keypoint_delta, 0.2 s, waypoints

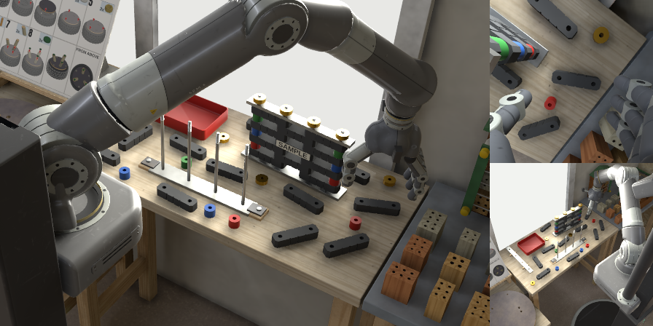R 353 1037 1225, -1 99 11, 100 1 0, 115, tips 0 -70 176, 30 68 178, 0 68 178, -30 68 178. Base. Camera 1975, 4 63 77, 100 -6 0

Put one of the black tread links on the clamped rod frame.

R507524509501502520508499488t500499500i500500500m500500500r500500500 B500500500
